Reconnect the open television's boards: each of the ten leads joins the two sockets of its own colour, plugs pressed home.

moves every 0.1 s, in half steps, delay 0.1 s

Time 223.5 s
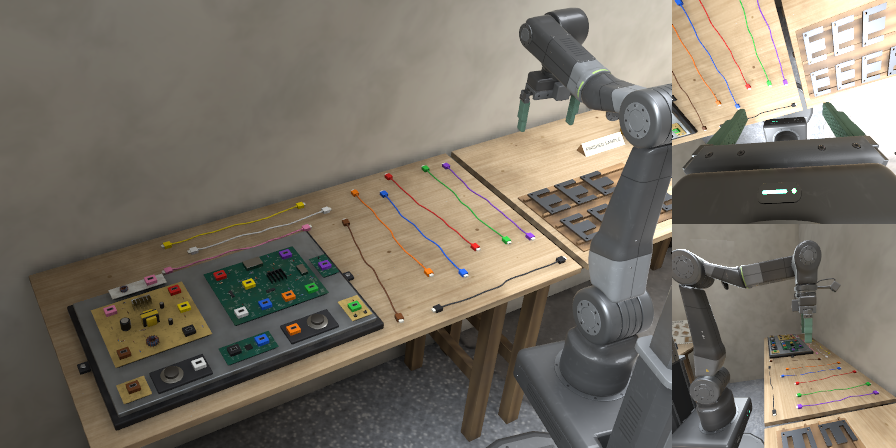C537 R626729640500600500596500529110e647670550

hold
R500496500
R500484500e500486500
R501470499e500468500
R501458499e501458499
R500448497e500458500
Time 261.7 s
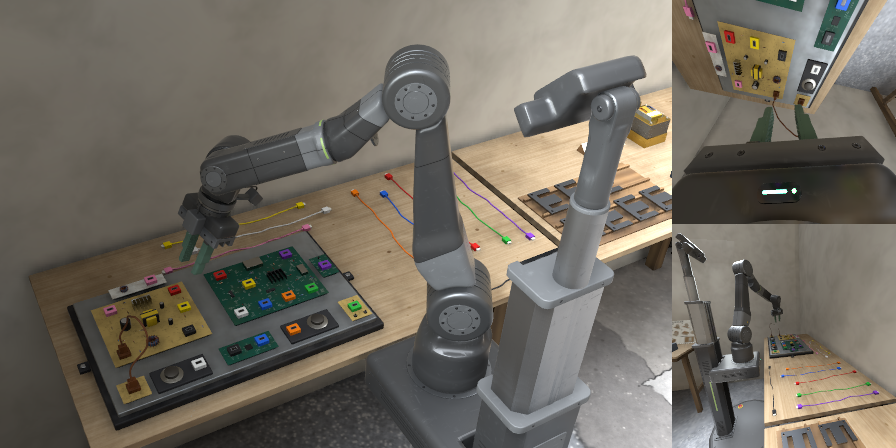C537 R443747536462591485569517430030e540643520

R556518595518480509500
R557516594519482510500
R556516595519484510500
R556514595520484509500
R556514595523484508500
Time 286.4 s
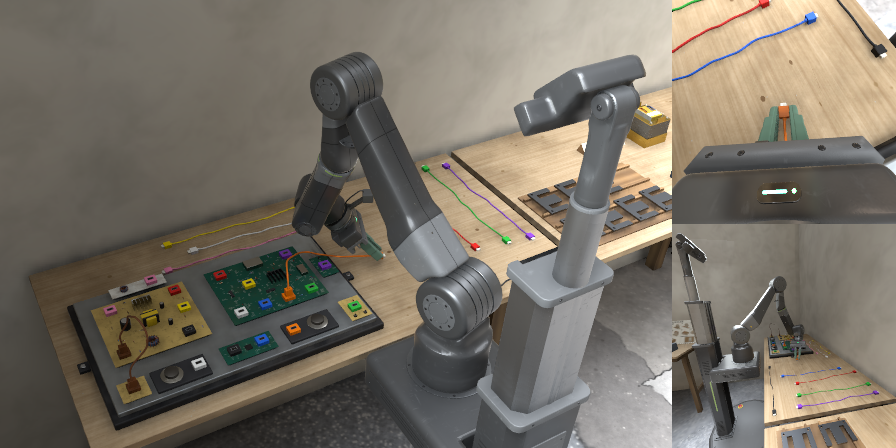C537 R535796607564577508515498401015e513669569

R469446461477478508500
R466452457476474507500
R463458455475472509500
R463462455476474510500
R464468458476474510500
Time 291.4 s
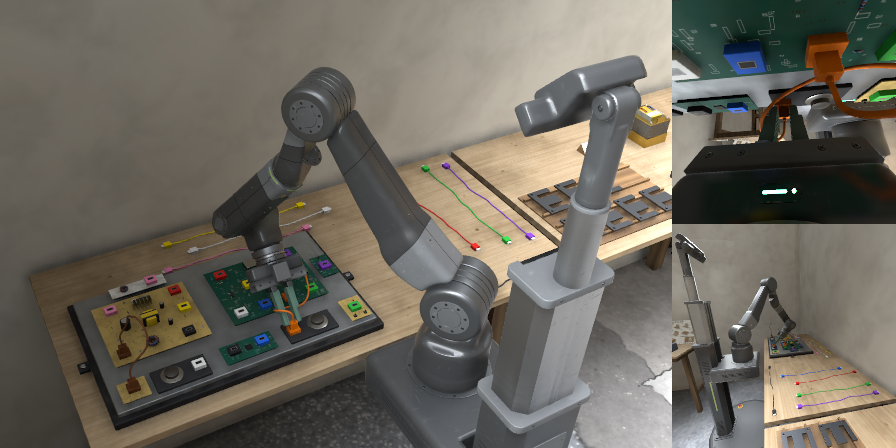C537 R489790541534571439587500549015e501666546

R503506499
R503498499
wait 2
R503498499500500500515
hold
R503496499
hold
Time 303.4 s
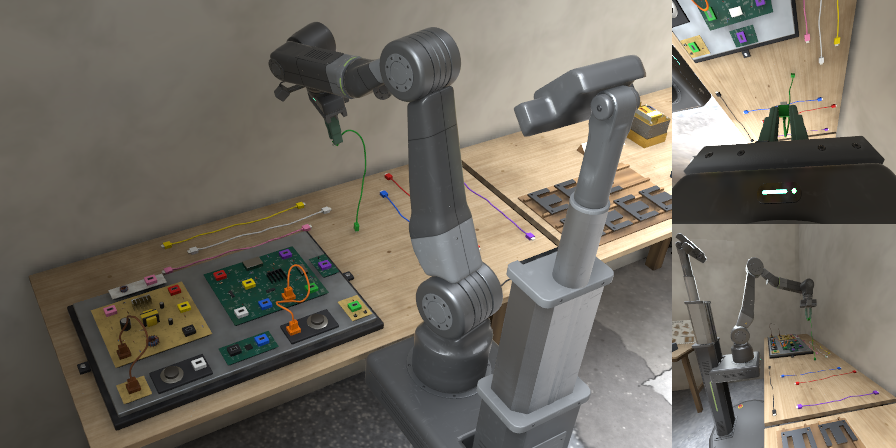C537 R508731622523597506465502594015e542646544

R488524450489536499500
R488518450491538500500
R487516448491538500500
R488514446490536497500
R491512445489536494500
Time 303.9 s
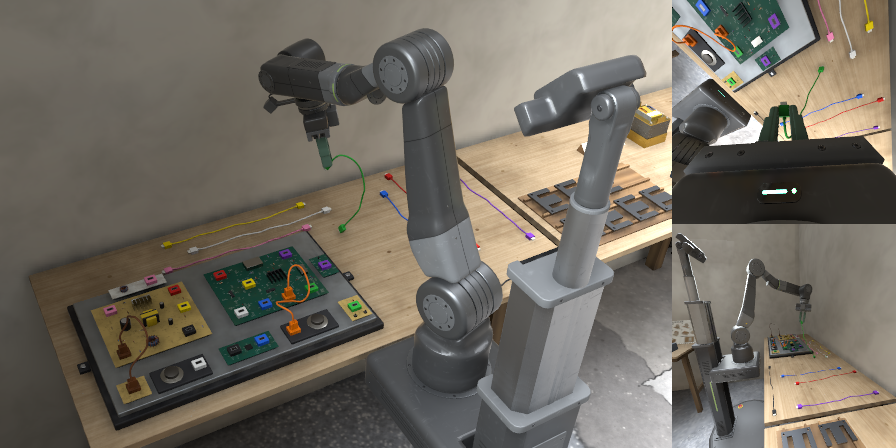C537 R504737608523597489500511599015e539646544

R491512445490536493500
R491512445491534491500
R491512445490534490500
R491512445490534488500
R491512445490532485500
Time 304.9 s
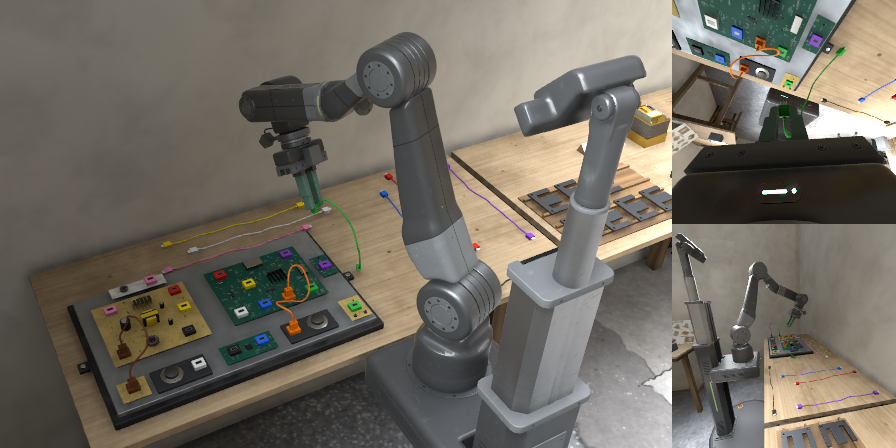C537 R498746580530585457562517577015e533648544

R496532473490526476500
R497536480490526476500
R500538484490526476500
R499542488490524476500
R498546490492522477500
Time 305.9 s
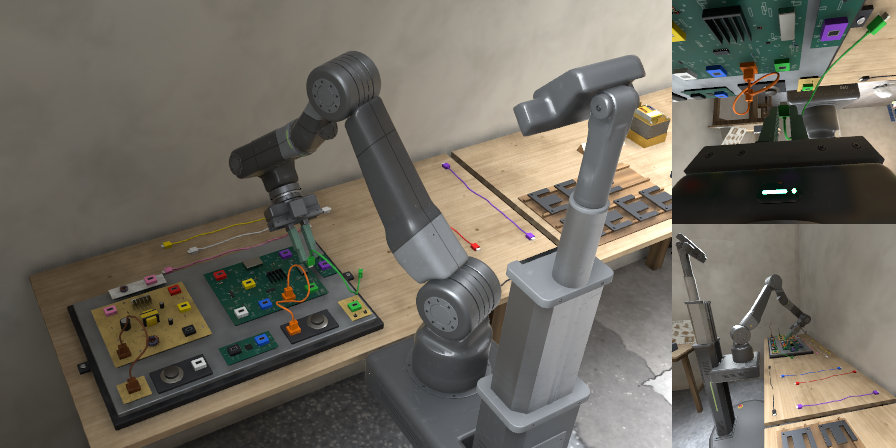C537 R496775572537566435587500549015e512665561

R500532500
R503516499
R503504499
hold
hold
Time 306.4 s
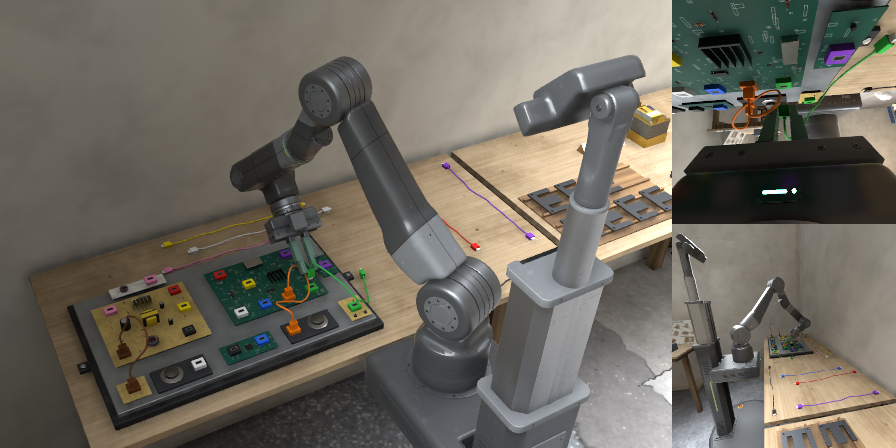C537 R496781572536567435587500549015e508669564

hold
hold
R504500500
hold
hold
R503498499
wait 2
R513502505500502500500
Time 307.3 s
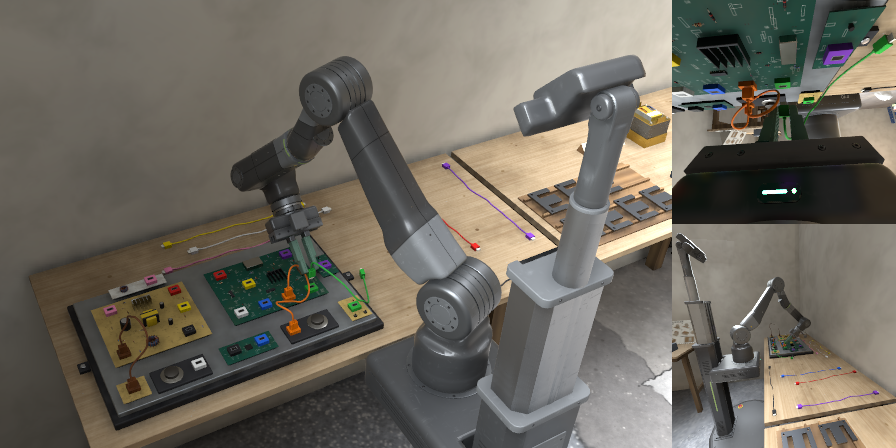C537 R497781572536567435587500549015e509669564

R521506511
R523514512
R520520509
R506520501
R490516493
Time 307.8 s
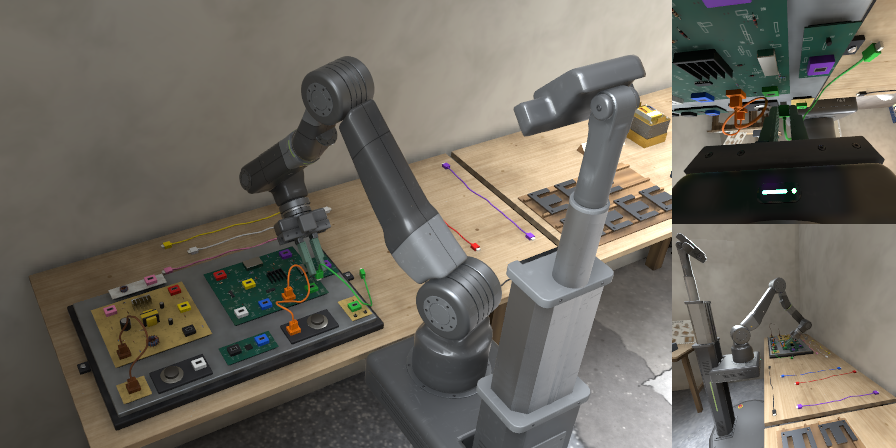C537 R501785575536566434588500548015e509670567

R480510487
R480504487
R489500492
hold
hold
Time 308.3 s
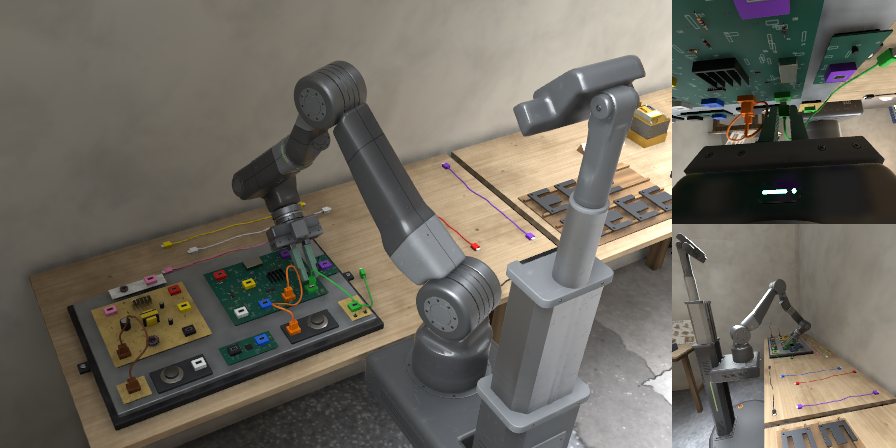C537 R497787572536567435588500548015e506672566

hold
R502502501492502498500
R502506501486502497500
R502510501485500494500
R504510497488500496500
R502514496494500499500
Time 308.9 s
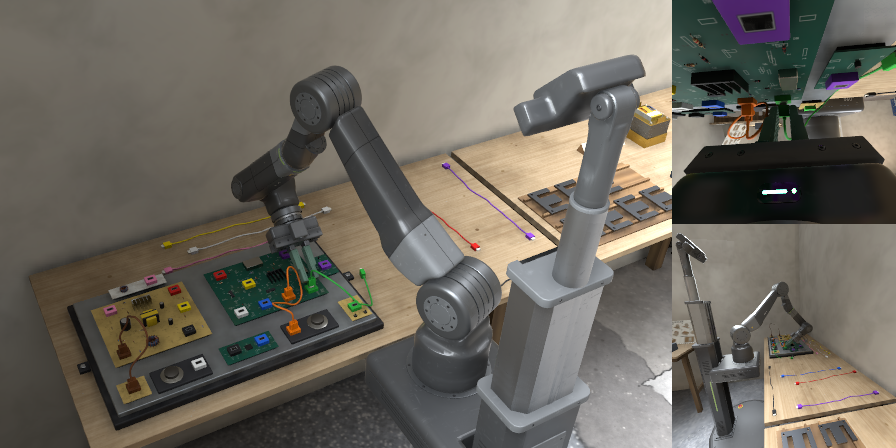C537 R497788573538559428588502548015e504676570

R502520496
R502518496
hold
hold
R502506496
R502498496
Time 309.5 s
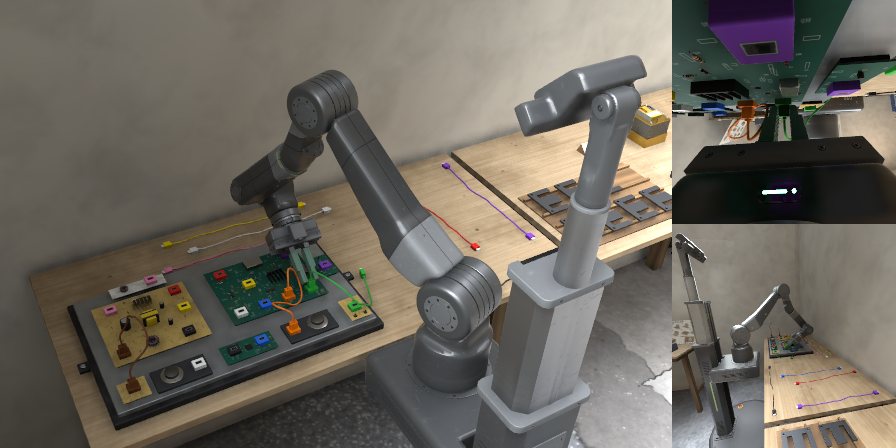C537 R497789573538556427588503548015e502680572

hold
R502496496
hold
hold
R503498499500500500500
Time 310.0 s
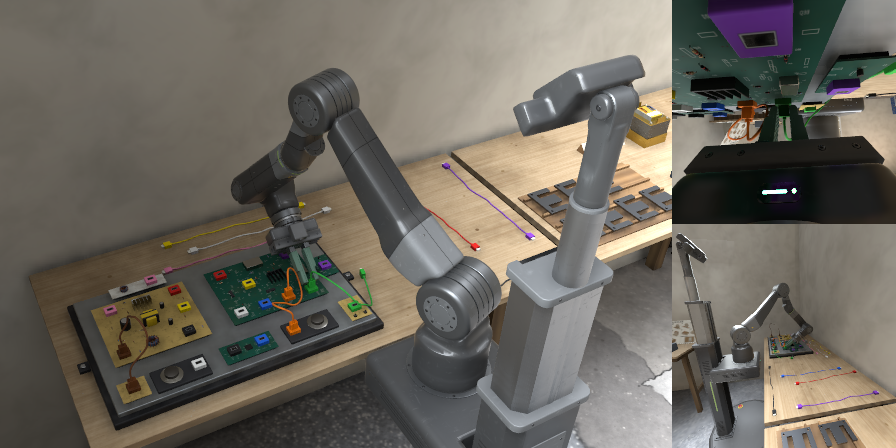C537 R497789573537558428588502548015e503678571

hold
hold
hold
R503498499500500500500
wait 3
R503498499500500500515
R503498499498500499500
R504496497
hold
hold
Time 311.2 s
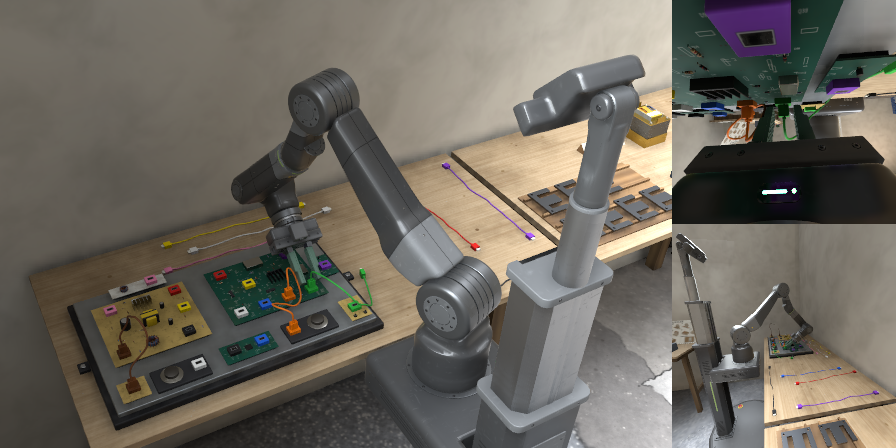C537 R497789573537558428588503548030e503678571

hold
hold
R501498498
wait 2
R503494499502500501500
R502476501509500505500
R501456503517500507500
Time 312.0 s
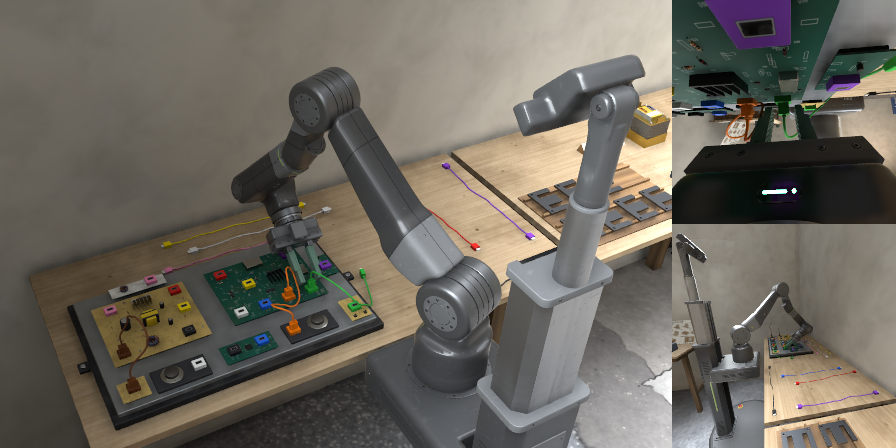C537 R497788572537559428588502548030e504677570

R500442500526500511500
R500436500530500516500
R502434501531500519500
R502438501530500520500
R503444499524500527500
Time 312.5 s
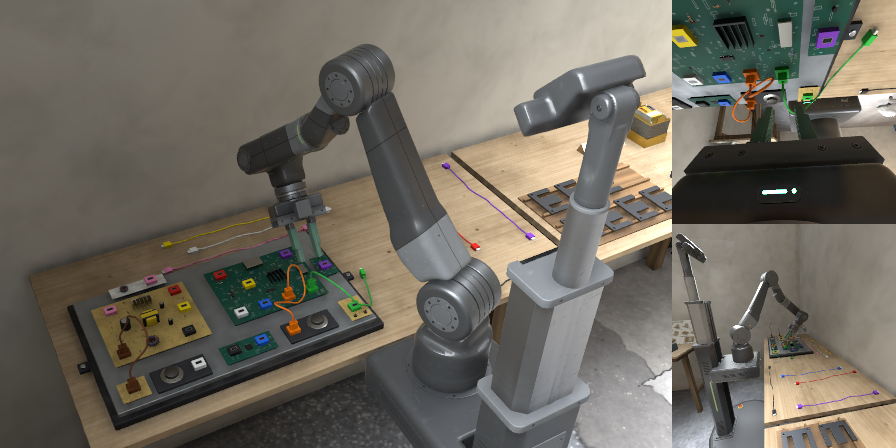C537 R497772573527580446588502548030e517659556

R503450499516500534500
R503458499510498537500
R503464499507496538500
R501466498507496538500
R500466500510496537500
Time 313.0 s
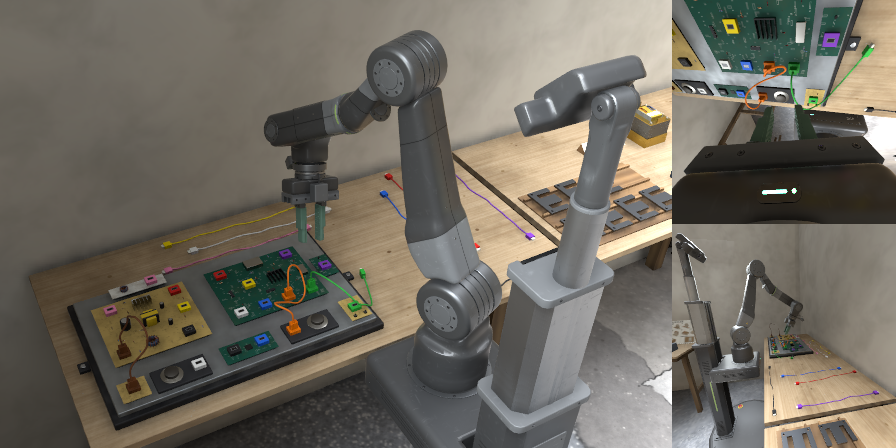C537 R497760573500590457583524551030e537647542

R501466498511496535500
R503466499512496536500
R502466501515496535500
R503466499516496534500
R504466500517496532500
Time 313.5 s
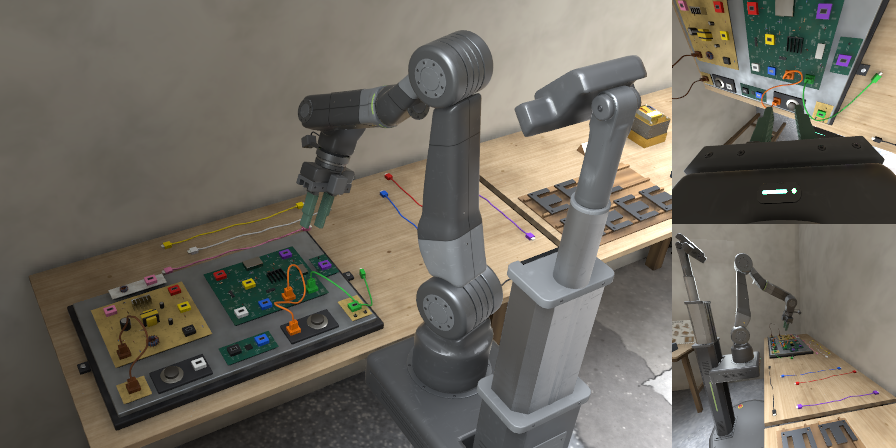C537 R497751573470590468569544558030e553641531

R507468504520498531500
R513476509521502529500
R520490513520504526500
R530512520523508526500
R538530527525510525500
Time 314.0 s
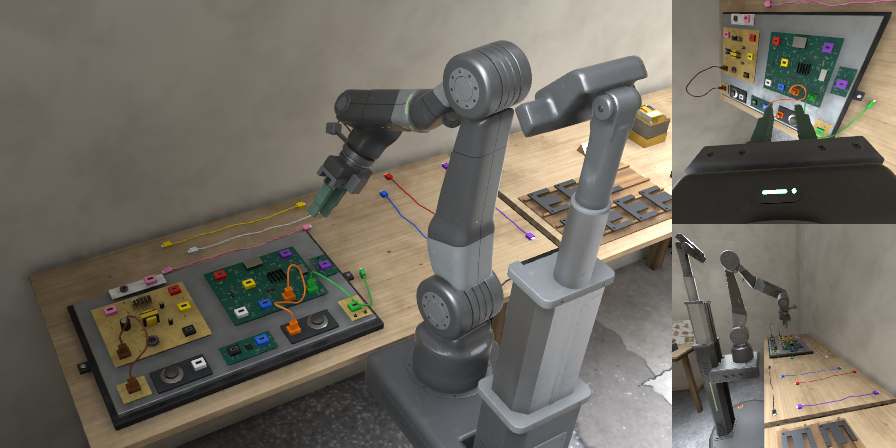C537 R501746575446583485556549567030e565639519

R542538532528512520500
R542538532531514514500
R545540531534514509500
R545542531535514503500
R542548532535512494500
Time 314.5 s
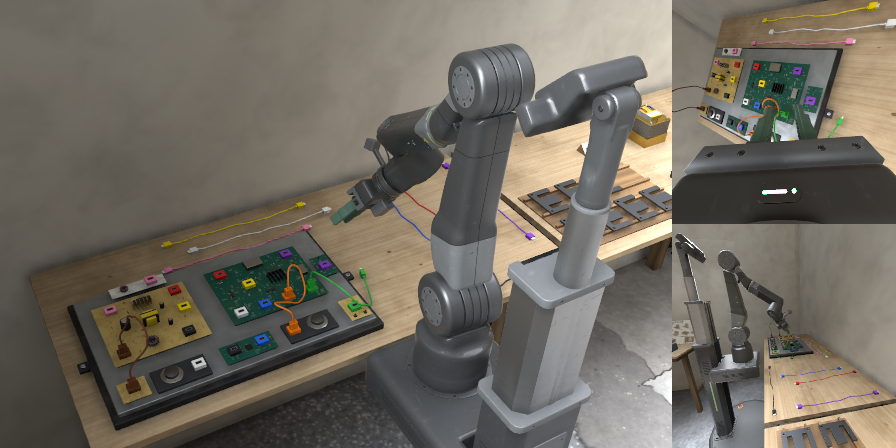C537 R512756584434574515558538572030e566639518

R540554531534510487500
R537560529529506479500
R532566524525502475500
R528580520517500477500
R525590518508498484500
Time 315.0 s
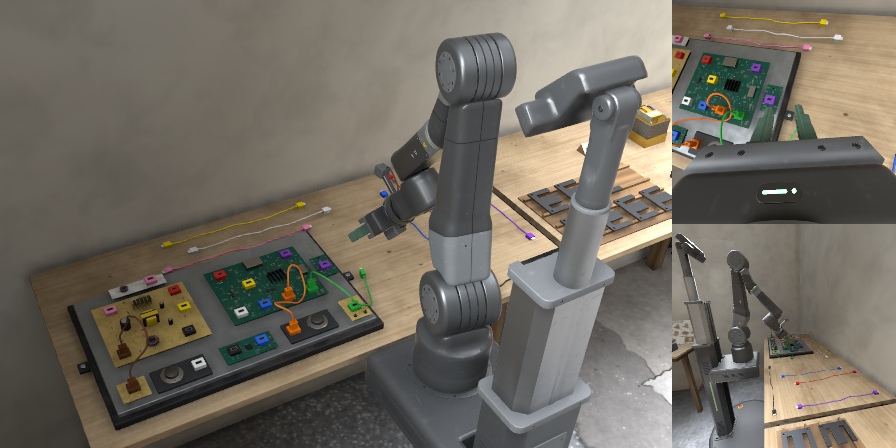C537 R522772591447576539566507575030e562640531

R518590514
R511580508502498496500
R507558504504500497500
R504538502504500497500
R500518500
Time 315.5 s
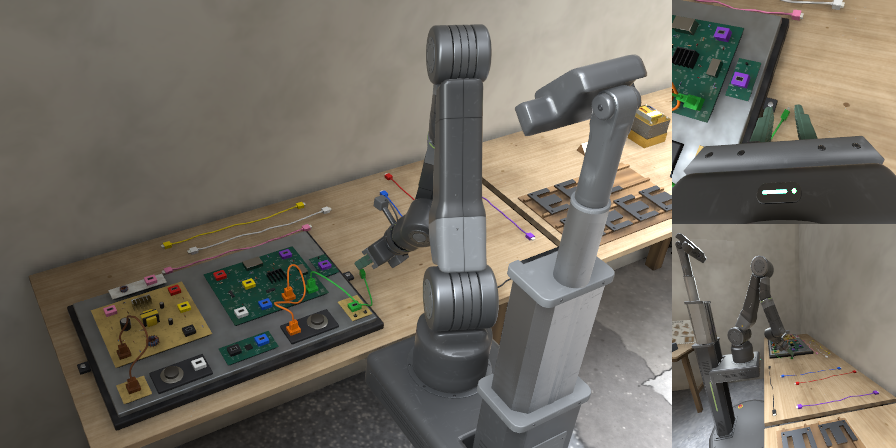C537 R526793594452578541566501575030e561652568

hold
hold
R501498498
hold
R502498501 B499502500
R506498506 B499504500
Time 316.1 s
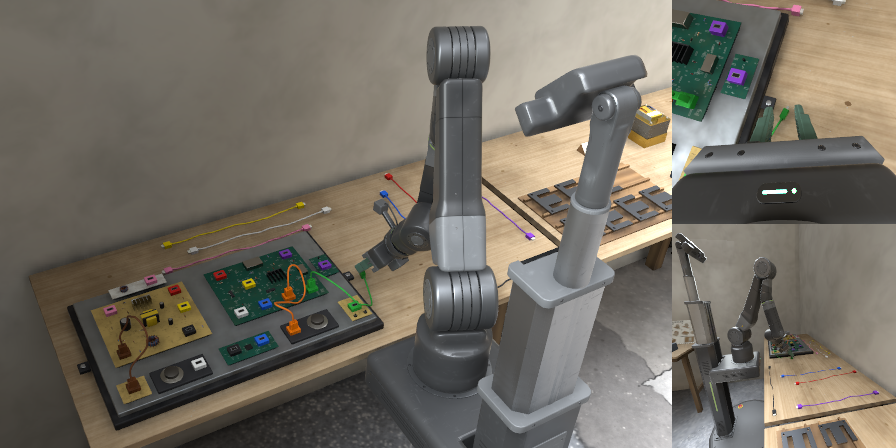C537 R526795594452578541566500575030e561655573

R509500509 B498507500
R511500513 B497509500
R515498515 B496511500
R517498518 B496513500
R519500519 B496514500
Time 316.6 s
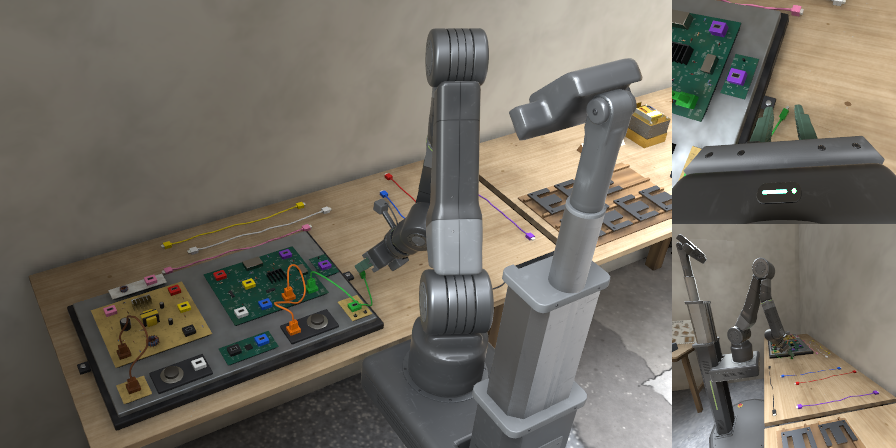C537 R526795595452578541566501575030e560655569

R519500519 B495514500
R519498519 B495513500
R517498518 B496512500
R516500517 B496511500
R513500514 B497510500
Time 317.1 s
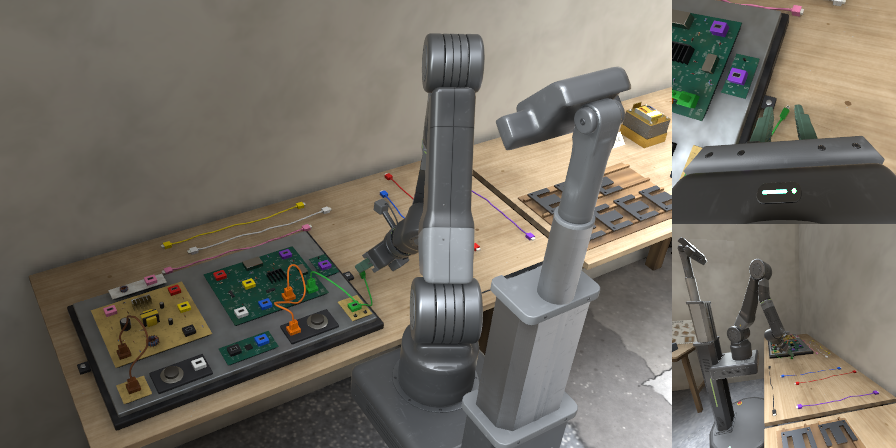C537 R526794594452578541566501575030e558655564

R510498510 B497508500
R507500508 B498505500
B499503500
hold
hold
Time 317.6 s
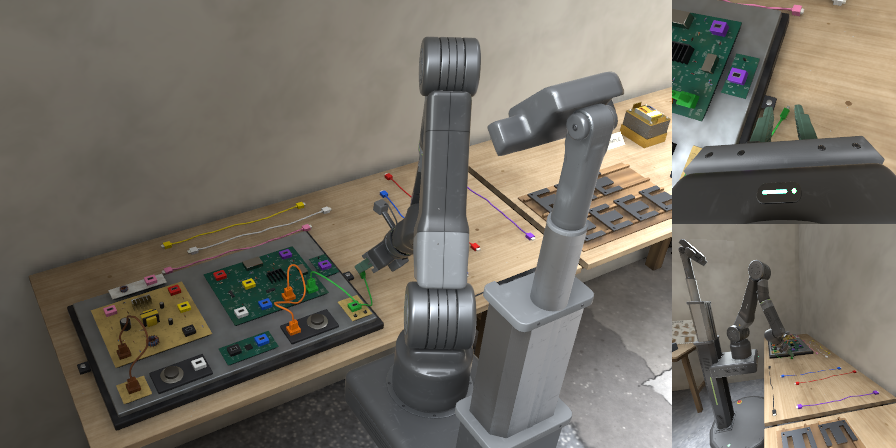C537 R526795594452578541566501575030e556655561

hold
R502508501502510501500
R504516505502520501500
R506520506502522501500
R504518502504518502500
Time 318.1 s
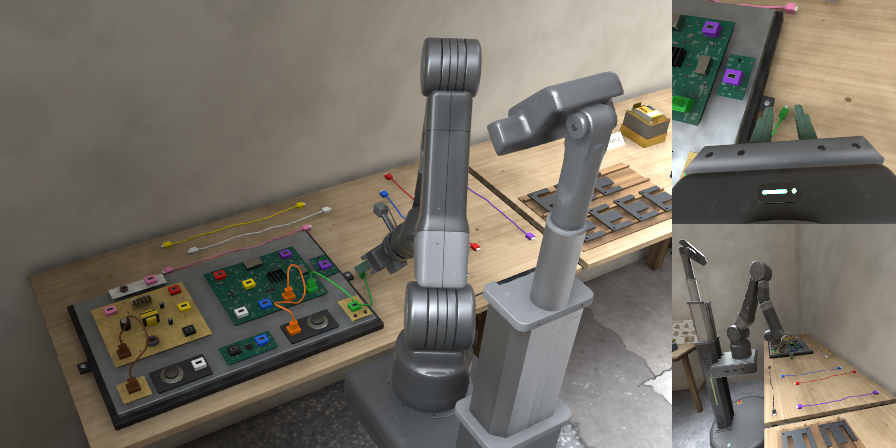C537 R526797595455577545571500570030e558657564

R503518499502512501500
R502516501
R500510500
hold
hold
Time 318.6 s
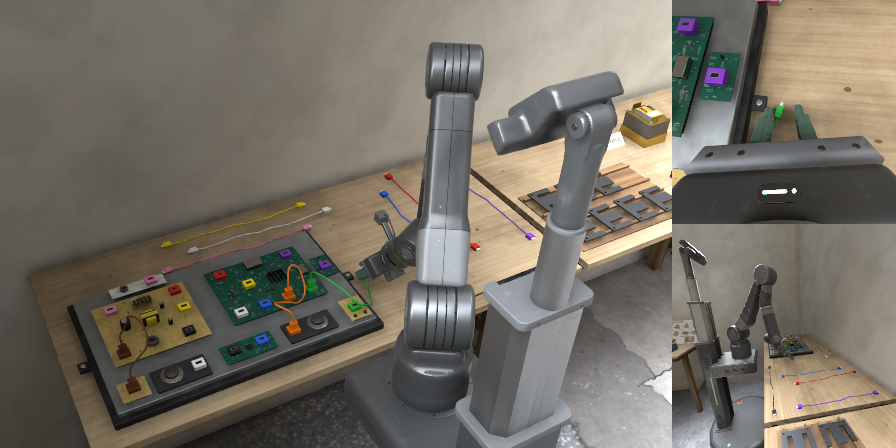C537 R527801596459577550577500563030e560663572

R499498497500500500470
hold
hold
hold
hold
hold
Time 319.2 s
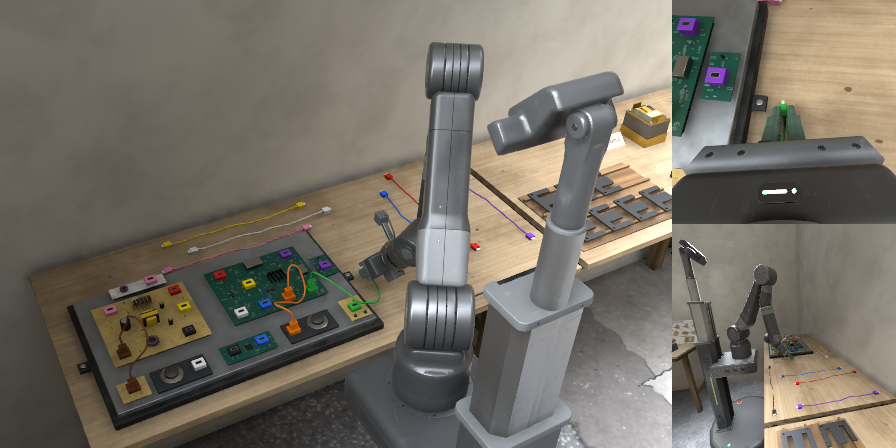C537 R527801595459577550577500564009e560663572

hold
hold
hold
hold
R497500496
hold
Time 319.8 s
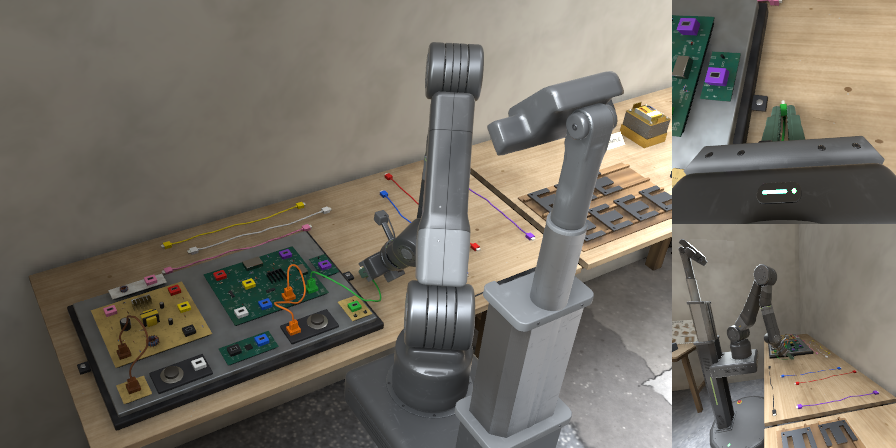C537 R527801595459577550577500564009e560663572

hold
R498500499
hold
R498498499
R499484497500504504500
R497466496498508508500
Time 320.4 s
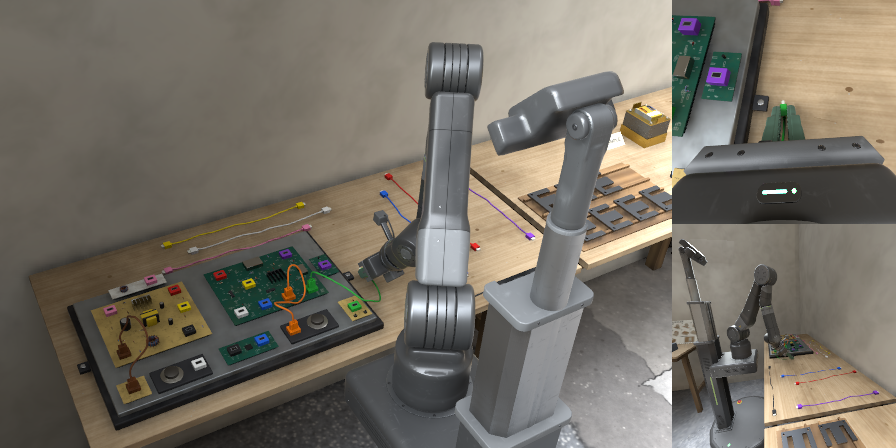C537 R527801595459577550577500563009e560663572

R497458494497512514500
R495456493493514521500
R495458493490518527500
R492458494489520528500
R493458492488518530500
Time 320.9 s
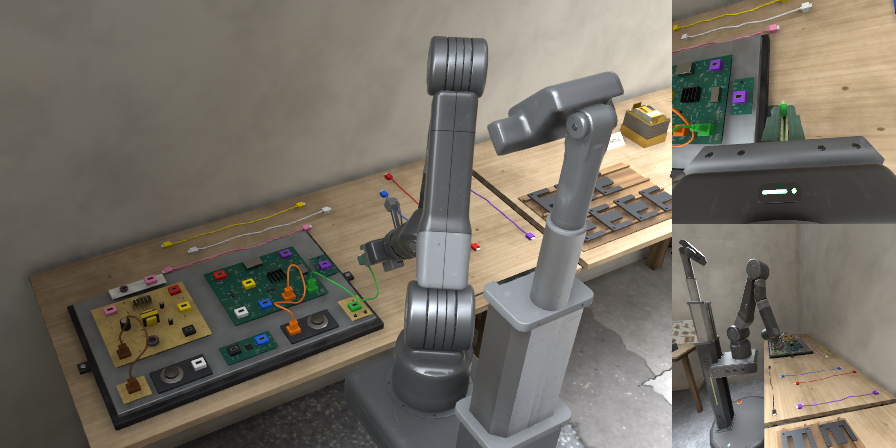C537 R525790594452571551584519551009e559654560

R491458491488518532500
R491458491486518531500
R490458490484514530500
R489458487482512529500
R489458487480514528500
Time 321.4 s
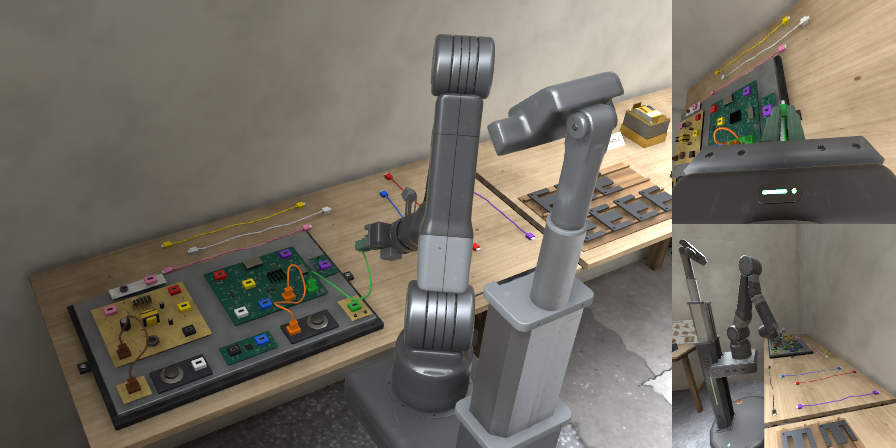C537 R523778592441563550581549534009e560648548

R491458484479514527500
R492458482476512528500
R498462478475512525500
R504468475474512523500
R507476470471514521500
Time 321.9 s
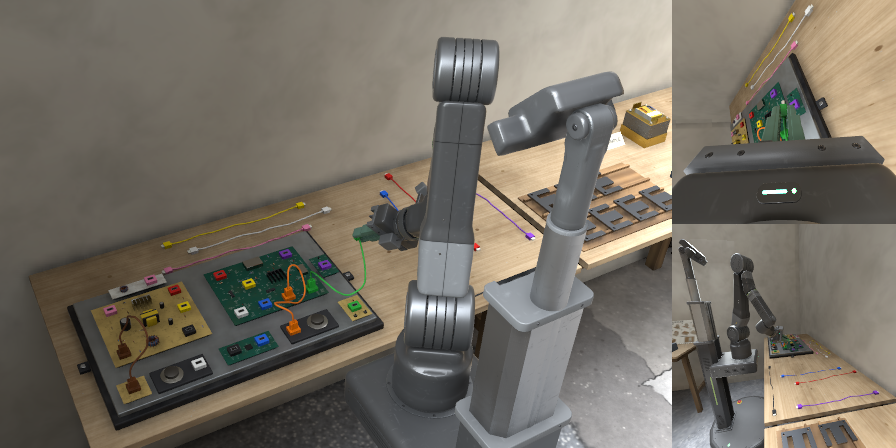C537 R522767587432558545568572511009e559643534

R506484467469514520500
R501490464468510517500
R498494465467508514500
R496494464466508513500
R495496463464506512500
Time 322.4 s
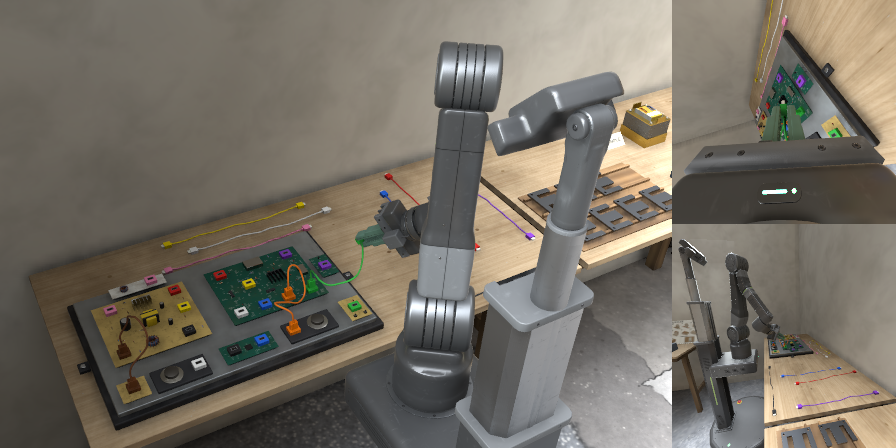C537 R523764577427558535555581481009e558641525

R494500465465506511500
R493500467464504508500
R493502467463504505500
R492504468463504505500
R493508471463502505500
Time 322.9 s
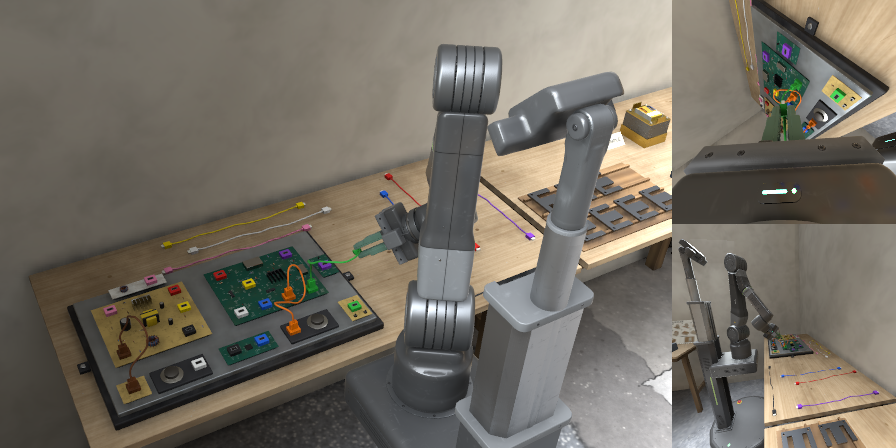C537 R521764568423561519547574451009e557641522

R494512472462502503500
R495514475462502498500
R493516478462500498500
R495520484463500496500
R497522485463500496500
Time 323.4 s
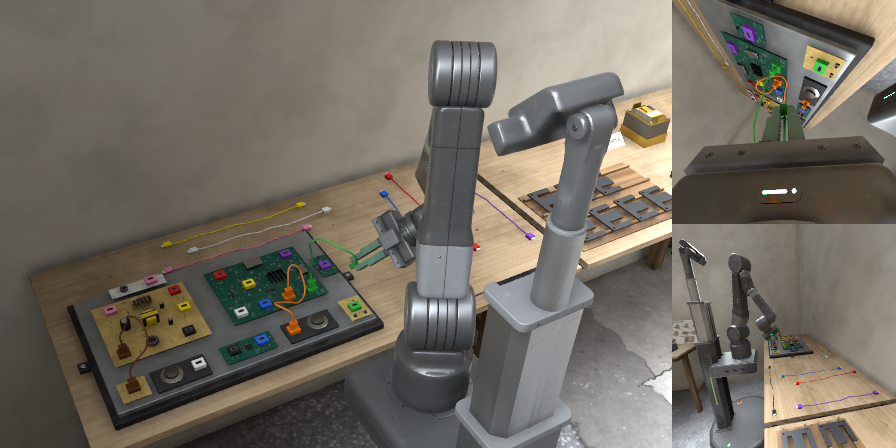C537 R520768561423564497546552428009e556642529

R498522487463500494500
R498522492464500492500
R498524492466500491500
R499526493467500489500
R498524495472500489500
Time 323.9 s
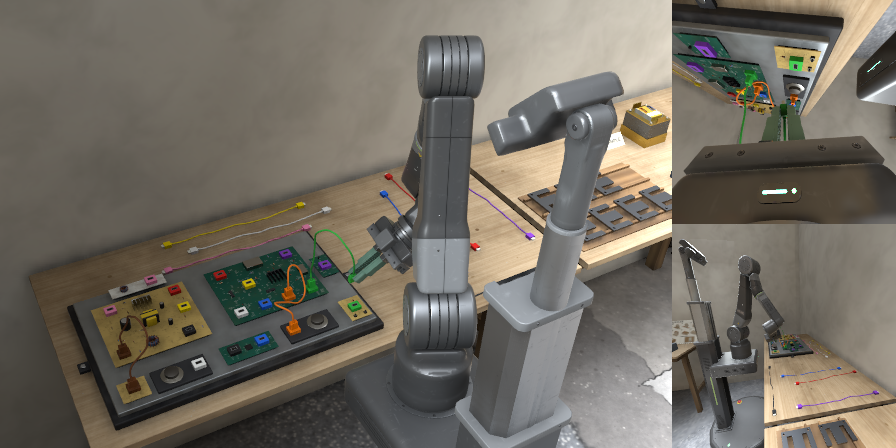C537 R519774559428564475548521415009e554646543

R499524497478500490500
R500522496483500493500
R499520497488502493500
R499516497491500495500
R499514497495500497500
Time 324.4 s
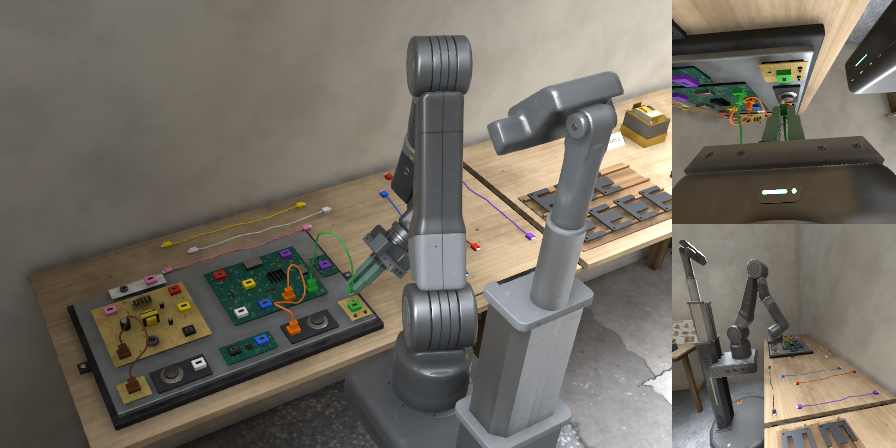C537 R519780558432564464549502413009e551652555

hold
hold
R500498500500500500500
hold
R501502498
